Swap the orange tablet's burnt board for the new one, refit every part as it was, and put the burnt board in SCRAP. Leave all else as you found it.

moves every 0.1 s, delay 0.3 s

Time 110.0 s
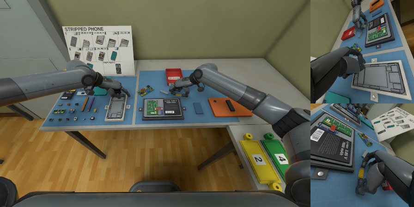C552 R532633375498600501408498539021t517520608i526571609m506544572r487540565e600576290 L446620355494600496416493446000t535423595i530390621m506460565r487462559e378545275 E500552

R500499500
R500497500t501509498i499491497m500500498r500501498
R500494501
R500492500t501510497i499490496m500500498r500501498
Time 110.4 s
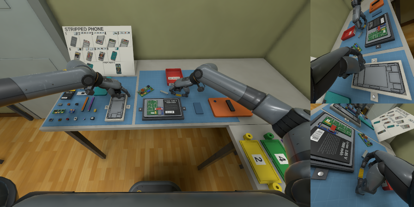C552 R532632375498600501408498539020t517520608i526571609m506544569r487541562e600576291 L446620355494600496416493446000t535423595i530390621m506460565r487462559e378545275 E500552

R500490500t501511497i499489496
R500490500
R500494500t502513496i499488495m500501499r500500499
hold
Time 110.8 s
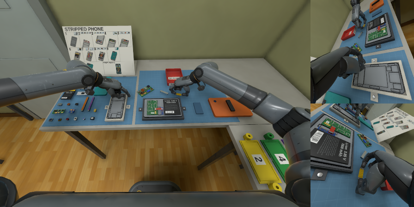C552 R532630375499600501408498539020t517520608i526571609m506544567r487542559e600575291 L446620355494600496416493446000t535423595i530390621m506460565r487462559e378545275 E500552

hold
R497494497500499500500i499487495m500500499r500501499 L504497505500499500500
R493488492500498500500e504493500 L509495511500498500500
R486486484500496500500e506492498 L518495519500496500500
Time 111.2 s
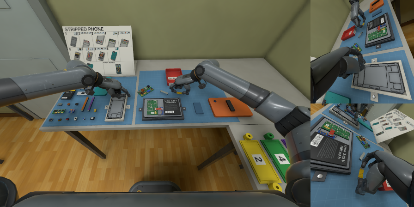C552 R532628375499600501408498539021t517520608i526571609m506545565r487542558e600574291 L446620355494600496416493446000t535423595i530390621m506460565r487462559e378545275 E500552

R478487476500494500500 L525497526500495500500
R472490469500493500500 L529500532500494500500
R469493466500493500500 L531504534500493500500e525510531
R468496464500493500500 L529510532501493500500e527509530
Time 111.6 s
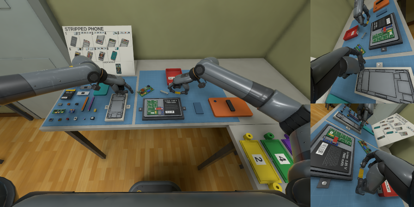C552 R527623370499600501406498534021t517520608i526570610m506545564r486543557e602572290 L451618361495600496419493442000t535423595i530390621m506460565r487462559e381546279 E500552

R468499464499493501500 L525514528501494500500e525512524
R468503464499493501500 L517515519501496500500
R470504467500493500500 L508513510501497500500
R476508473500494500500 L502509503
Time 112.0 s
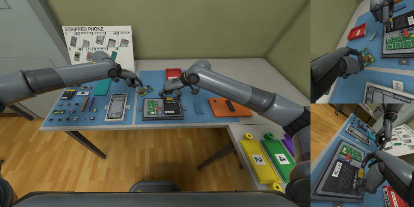C552 R516620356499600501403499526021t517520608i526570610m506545564r486543557e603572289 L462620373495600495424493436000t535423595i530390621m506460565r487462559e391551293 E500552

R483509481500495501500
R491510490
R497509497500499500500
hold
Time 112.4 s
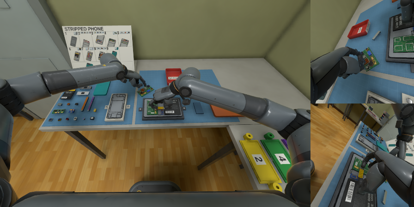C552 R503623341498600501401498515021t517520608i526570610m506545564r486543557e602575289 L467625379495600495427493432000t535423595i530390621m506460565r487462559e397555298 E500552

hold
R500500500
hold
hold
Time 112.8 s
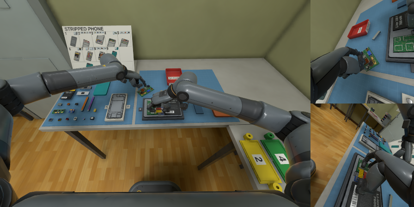C552 R501626340498600501401498513021t517520608i526570610m506545564r486543557e600577289 L467626379495600495427493432000t535423595i530390621m506460565r487462559e397555297 E500552

R501500500499500500500
R501501500498500501500
R500502500
R500502499
R500502499
R500502500
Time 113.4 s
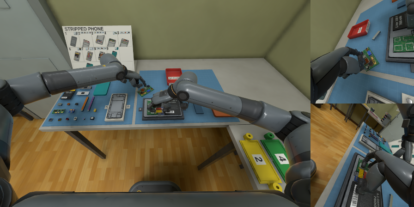C552 R501626340498600499401498513021t517520608i526570610m506545564r486543557e600577289 L467626379495600495427493432000t535423595i530390621m506460565r487462559e397555297 E500552

hold
hold
R500503500
R501505500500499500500
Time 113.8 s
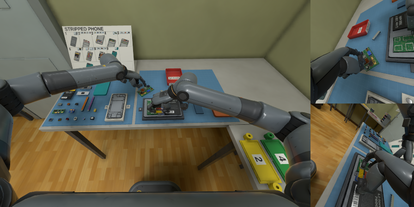C552 R501627340497600499401497513021t517520608i526570610m506545564r486543557e600578289 L467625379495600495427493432000t535423595i530390621m506460565r487462559e397555297 E500552

R501507500
R501508500
R501506500
R501503500t501510498i499490496m500500499r500500499
Rt501503500i500496499m500500499r500500499
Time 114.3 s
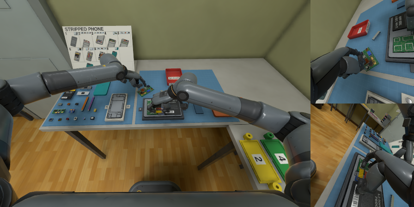C552 R501627340497600499401497513021t517520608i526571610m506545564r486543557e600578289 L467625379495600495427493432000t535423595i530390621m506460565r487462559e397555298 E500552

Rt500499500i500501500m500500501r500500501
Rt500498500m500500501r500500501
Rt500497500i500502500
R500502500t500496500i500503500
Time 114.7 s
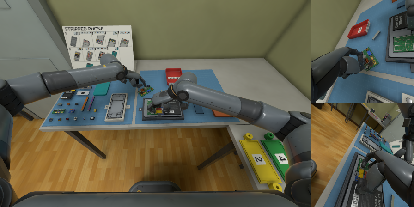C552 R501627340497600499401498513021t517520608i526571610m506545563r486543556e600578289 L467626379495600495427493432000t535423595i530390621m506460565r487462559e397555297 E500552

Rt500496501i500504500
Rt500496501
Rt500496501i500501500
R501499500t500496501
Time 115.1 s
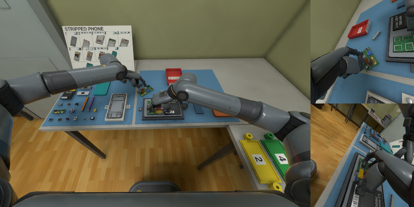C552 R501627340497600499401498513023t517519607i526573610m506545564r486543557e600578289 L467626379495600495427493432000t535423595i530390621m506460565r487462559e397555297 E500552

R501497500501500499500t500501500i500496499m500499511r500497509
Rt500504500i499494499
R500498500
R500499500t500505500i500497500
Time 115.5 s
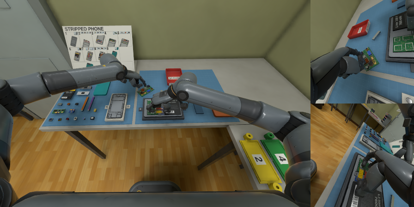C552 R501627340498600499401498513028t517515608i527575610m506545565r486543558e600577289 L467626379495600495427493432000t535423595i530390621m506460565r487462559e397555297 E500552

Rr500500501
Rt500503500
Rt500500499
Rt500501499i500496499m500500499r500500499
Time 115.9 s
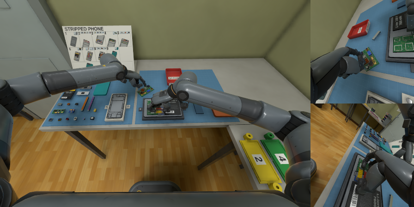C552 R501626340498600500401498513020t517520608i526569609m506544575r487540566e600577289 L467625379495600495427493432000t535423595i530390621m506460565r487462559e397555297 E500552

Rt500501500i500499500r500500501
Rt500503500i500497499r500500499
Rt500501500i500502500r500500501
R500503500m500500501
R500506500i500502501
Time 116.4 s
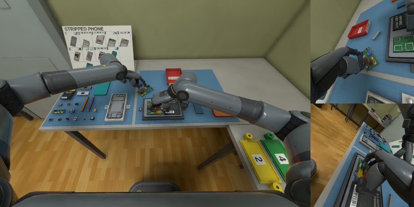C552 R501626340498600500401498513016t517523607i526567609m506544575r487540566e600577289 L467626379495600495427493432000t535423595i530390621m506460565r487462559e397555297 E500552

R500507500
R500509500t500500501r500500499
R500512500
R500514499
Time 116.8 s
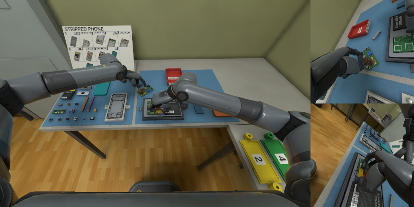C552 R501627340498600500401498513015t518524607i526568608m506544575r487540567e600578289 L467625379495600495427493432000t535423595i530390621m506460565r487462559e397555297 E500552

hold
hold
R500507500t499497503i500503502 L500506503
R500500501499501500500t499496503i500504502 L499511504
R500493506500503500500 L498512502
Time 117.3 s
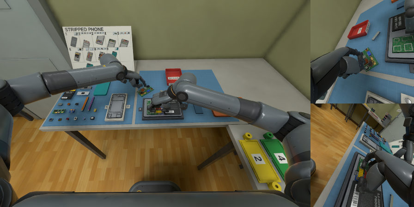C552 R501627341498600501401498513015t518524606i526568608m506544575r487540566e600578290 L467625379495600496427493432000t535423595i530390621m506460565r487462559e396555298 E500552

R501487514501507500500t500501501i500498501 L498509500
R501486525501512501500t500506499i499495499 L498507497
R500490536500515501500i499494499e491495511 L497509497i500500499
R499494543500517500500i499494499 L498509498i500502500
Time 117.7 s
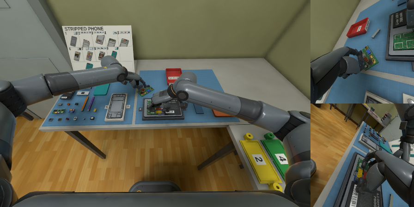C552 R501626341499600500401499515019t517522609i526572610m506544575r487540566e600577289 L467629379495600495427493432000t535423595i530389621m506460565r487462559e397557297 E500552

R498497546501518500500 Li500504501
R497500545501518500500 L499507499i500503501
R496501545500519500500t500501500
R493502545501519500500 Li499506503
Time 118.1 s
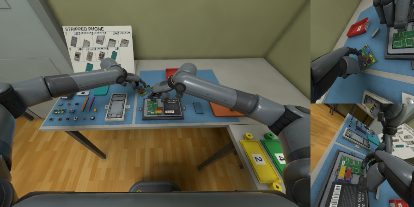C552 R501621356498600500406498535011t517527608i526565609m506544575r487540566e596576294 L467630379496600497427495432000t535423595i530386619m506460565r487462559e397558297 E500552

R491505544501518500500t500502500 Li499507503
R488507542501518500500t501502499i500496499m500500499
R484509540501518500500t501509496i499490496m500500497r500500498 Li499505503
R477512531501517500500t500501500i500499500m500500499r500500501
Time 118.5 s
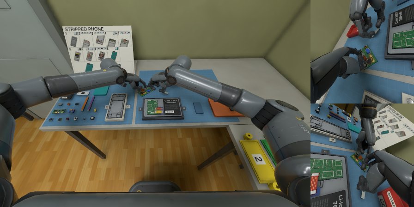C552 R500621373498600501418498557008t517528608i525563608m506544575r487540566e586577301 L467630379497600497427496432000t535423595i530387619m506460565r487462559e396558297 E500552

R474514520501515500500i500504502m500500501r500500501 Li499506503
R479513510502511500500
R487511503501507500500 Li499507502
R494507500
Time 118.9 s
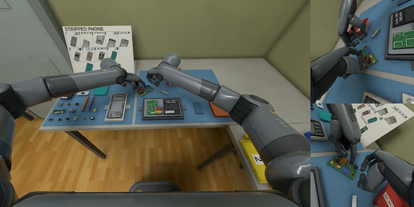C552 R492625391498600501438498579000t518534606i525556606m506544573r487540566e570578307 L467630379497600497427496432000t535423595i530388620m506460565r487462559e396558297 E500552

R498503501
Li499507503
hold
Li499508503
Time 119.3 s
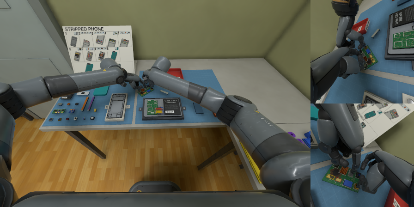C552 R486629394498600502448497585005t517531607i525562609m506544575r487540567e563580307 L467630379497600497427496432000t535423595i530388620m506460565r487462559e396558297 E500552

Li499507502
hold
R500502501 Li499508502
Li499508503
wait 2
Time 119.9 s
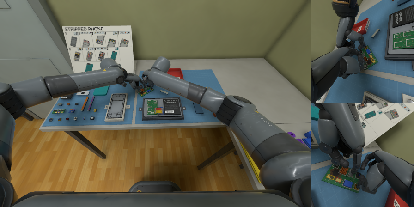C552 R485629394498600503448497585005t517531607i525562609m506544575r487540567e562580307 L467630380497600497427496432000t535423595i530389620m506460565r487462559e396558297 E500552

Li499508503
hold
Li499508503
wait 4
Li499508502
hold
hold
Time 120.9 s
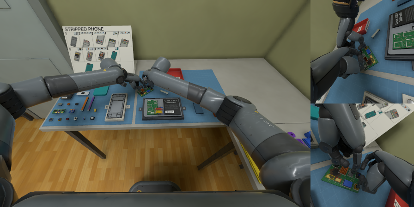C552 R486629394498600503448497585005t517531607i525562609m506544575r487540567e562580307 L467630380497600497427496432000t535423595i530390621m506460565r487462559e396558297 E500552

hold
Li499508503
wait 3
Li499507502
R500502501500501500500
R501504498500503500500
R501506496500504500500
R501506497500503500500
R500506499
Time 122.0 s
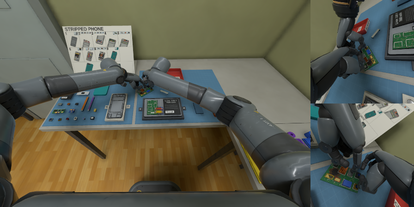C552 R486629394498600503448497585005t517531607i525562609m506544575r487540567e562581307 L467630380497600497427496432000t535423595i529391621m506460565r487462559e396558297 E500552

hold
R500504501
Rt500504501i500497500 Li499506503
Rt500506501i499495500
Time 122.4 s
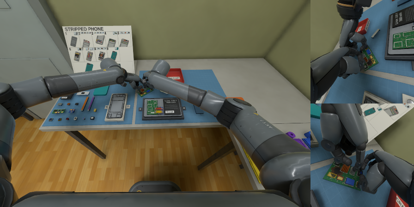C552 R486631393498600503452496588005t517531607i525562609m506544575r487540567e563582306 L467630380497600497427496432000t535423595i529391621m506460565r487462559e396558297 E500552

Ri499495500
Rt501499500 Li500505502
Rt502506496i500493496m500500499r500500499
Rt503513492i499487491m500500497r500500497 Li499506502
Rt504519490i499484488
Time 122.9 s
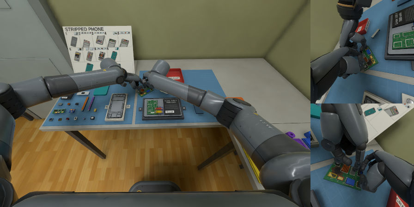C552 R486631393498600503452496587002t517533609i525559610m506544575r487540567e563582307 L467629380497600497427496432000t535423595i529391621m506460565r487462559e396558297 E500552

Rm500500497r500500497 Li500505501
Ri499483489m500500497r500500497 Li500504501
Rm500500497r500500497
Rm500500497r500500497
L498508499
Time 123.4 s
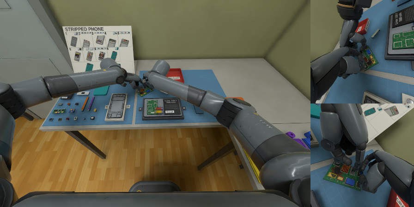C552 R486631393498600503452496587002t517533608i525558609m506544572r487540564e563582307 L467629380497600497427496432000t535423595i529391621m506460565r487462559e396558297 E500552

Rm500500497r500501497
hold
R501503501m500500497r500501498
R501502501
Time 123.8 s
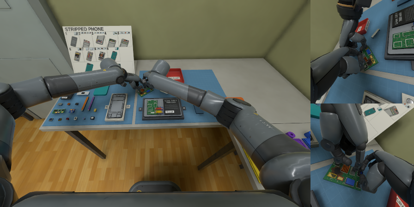C552 R486631393498600503452496587002t517533608i525558609m506544568r487540560e563582307 L467630380497600497427496432000t535423595i529390621m506460565r487462559e396558297 E500552

R501500501
R500498501m500501499r500501499
R500496501
R500493501
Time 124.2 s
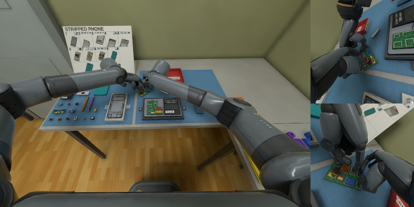C552 R486631393498600503452496587002t517533608i525558609m506544565r487542557e563582306 L467630379497600497427496432000t535423595i530390621m506460565r487462559e396558297 E500552

R500491501e503493503
R500492501
hold
R500500501 Li500504501
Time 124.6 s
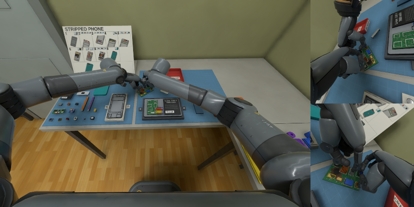C552 R486628392498600503452496588002t517533608i525558610m506545564r486542556e564582307 L467630379497600497427496432000t535423595i530390621m506460565r487462559e396558297 E500552

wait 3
Li500505502
hold
hold
R504494501499496500500 L501504501
R511488501499491500500t503517491i499485490 L503500503
R523489501499487500500t503516492i499486491 L503496503i500504502
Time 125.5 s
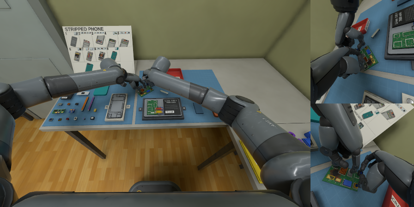C552 R486627393498600503452496587002t517533608i525558610m506545564r486542556e564580307 L467630379497600497427496432000t535423595i530390620m506460565r487462559e396558297 E500552

R533495501499483499500t503515492 L503493501
R534507500498482499500t503514493i499487492 L506492493499502501500i500500501
R529516500498483500500 L509493486500503501500i500497499
R518519499499487500500t502513493i499488492 L508498485500503501500i500496498
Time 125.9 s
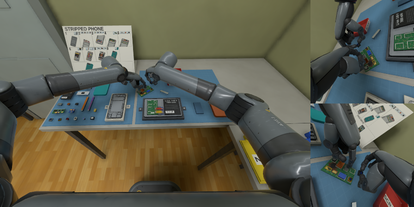C552 R493623392498600501439498579002t517533608i525558610m506545564r486542556e569577307 L468628380496600496427494432000t535423595i529394622m506460565r487462559e398557298 E500552

R507516500500492500500 L507502488500502500500
R501512500 L504503493
R500508500
R500504500500500499500i499488493
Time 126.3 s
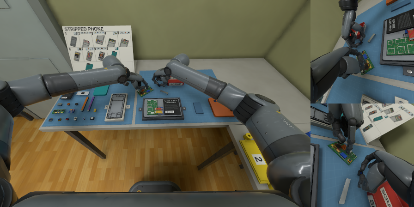C552 R503629392499600500423499564002t517533608i525558610m506545564r486542556e575577305 L471626375494600496424493435000t535423595i529391621m506460565r487462559e396556297 E500552

Rt502513494
hold
hold
Rt501507497i499494497 L500504500499501500500
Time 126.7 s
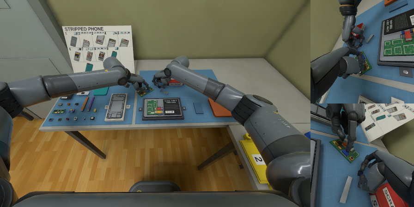C552 R503632392499600500422499562002t516533608i525558609m506545564r486542556e574578306 L472627374495600496424493435000t535423595i530390621m506460565r487462559e396556297 E500552

Rt500500499i500499500 L500507499
R500497500t500499500i500501500 L499508499500500500500
R499491499500502500500 L498507499
R496482498500507501500t500499500i500502500 L497508498
R492479496501512501500t501500500m500499505r500499504 L497509498
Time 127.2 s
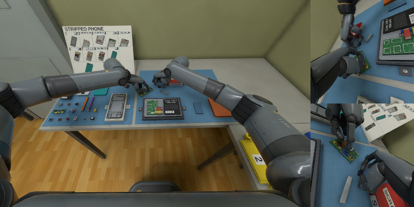C552 R504632392499600500422500562003t516532608i525558610m506545564r486542556e574577305 L472629373495600495424493436000t535423595i530390620m506460565r487462559e396557297 E500552

R484483494501515501500m500500506r500498506 L498509498
R477491490501516501500m500500506r500498507 Li500503502
R477504490501516501500m500500506r500499505 Li500504502
R481515491501515501500r500500504e491512497 Li499505502
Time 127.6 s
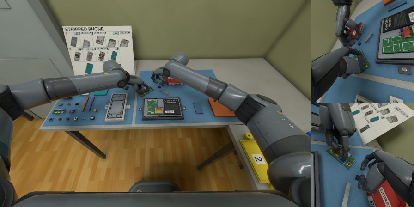C552 R501624391498600501430498572004t517532608i525560610m506544567r487542559e577577306 L471630373497600497424495436000t535423595i530387619m506460565r487462559e395558296 E500552

R488518495501511500500m500500503
R495514499501506500500m500500502 Li499506502
R499509500r500500501 Li499506502
Li499507503
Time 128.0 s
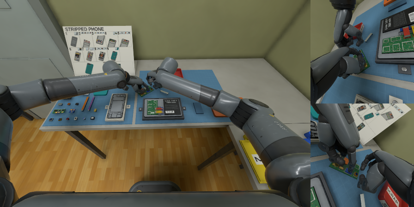C552 R492626387497600503449496586004t517532608i525560610m506544573r487540566e574581304 L471630373497600497424496436000t535423595i530387620m506460565r487462559e395558296 E500552

hold
Li499507503
hold
R501503502500501500500
R501506502 Li499507502
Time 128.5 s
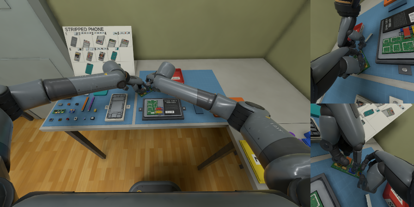C552 R491629386497600504452496587003t517532608i525560610m506544575r487540567e572583304 L471630373497600497424496436000t535423595i530388620m506460565r487462559e395558296 E500552

R500507502
R500506501 Li499508503
Li499509503
hold
R500501501t500503500i500496500
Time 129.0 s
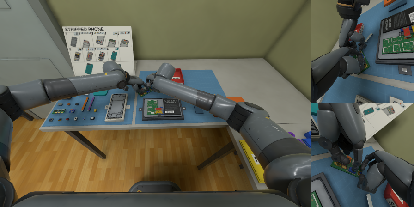C552 R492631387498600504452496588003t517532608i525560610m506544575r487540567e572584303 L471630373497600497424496436000t535423595i530388620m506460565r487462559e395558296 E500552

Rt500505500i500494500 Li499509503
Ri500494499
Rt501503498i500497498 Li499510503
Rt502509495i500491494m500500497r500500498
